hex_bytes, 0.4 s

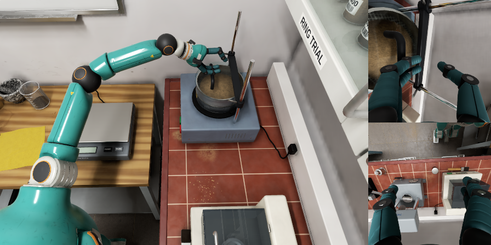R -74 529 -192, 0 100 0, -2 0 100, 126, tips 0 -75 146, 12 74 147, -12 74 147. L 135 656 706, 85 51 14, 50 -86 9, 32, tips 0 25 145, 12 -24 147, -12 -25 147. Camera 998, -1 84 55, 100 1 0

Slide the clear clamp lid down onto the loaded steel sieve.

80080080080080080000080080080080080080080080080080C7D0821800800800BBF8008008008008017FD800800800
